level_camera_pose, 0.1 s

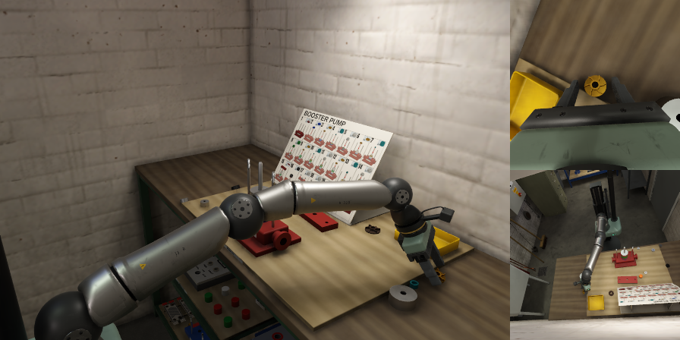R 432 573 822, 51 85 -13, -46 15 -87, 62. Base. Camera 597, 0 35 94, 100 1 0
R608643455551585487454515413062 B500500500

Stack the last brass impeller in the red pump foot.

R608643455551585487454515413040
